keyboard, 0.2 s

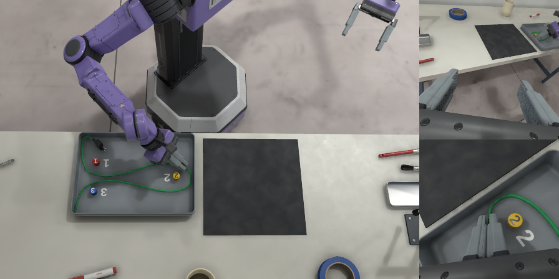R -25 1220 409, 58 77 -28, -43 0 -90, 5. L 491 1015 730, -40 50 -77, -89 -3 45, 94. Camera 1242, 5 93 37, 100 -5 0

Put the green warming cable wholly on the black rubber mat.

R> x5
